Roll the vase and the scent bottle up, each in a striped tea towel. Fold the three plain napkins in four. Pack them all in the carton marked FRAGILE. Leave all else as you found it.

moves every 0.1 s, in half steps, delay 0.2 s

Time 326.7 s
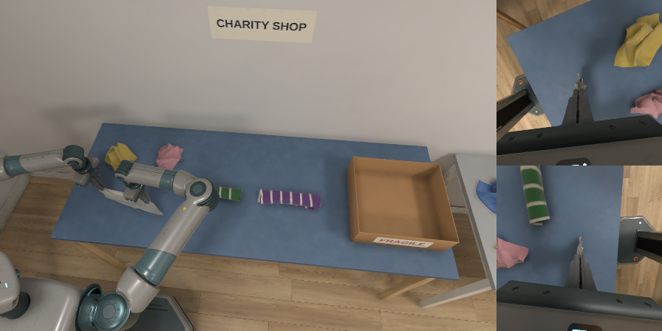C557 R383820407500600500469501405002e461740374 L327820425500600499530501595002e248747396

R511494462498534501500 L541496525502534499500
R510496463498536501500 L543496525502534499500
R507496462499536498500 L545496524503536500500
R507498465499536498500 L548496522500536500500
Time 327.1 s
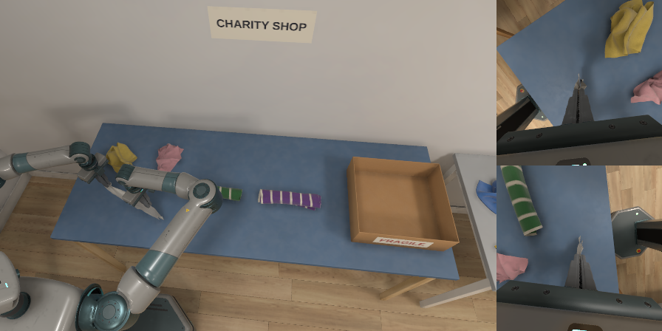C557 R385819401500600500451500413002e465738371 L334819430500600500549500587002e256748398

R505498466499534498500 L550498520500536500500e558496512
R503498468498534501500 L553498521502534499500e557498510
R501498467498534501500 L554498520502534499500
R499498466500536500500 L556498518502536499500
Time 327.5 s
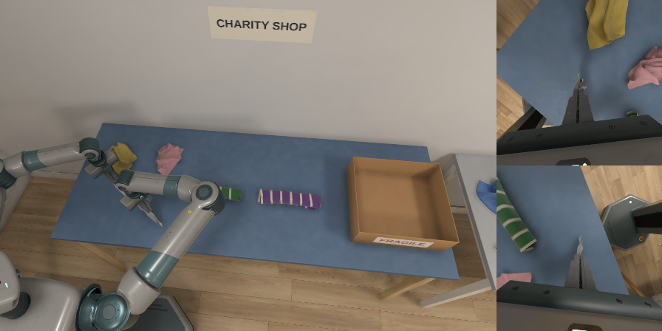C557 R387819395500600500433500426002e466737369 L342819434500600500567500574002e266747400

R498500467500536500500 L555500517502536499500
R496500471500536500500 L556500516503536500500
R497500475500536500500 L558500514503536500500
R496500481500534500500 L561500515502536499500
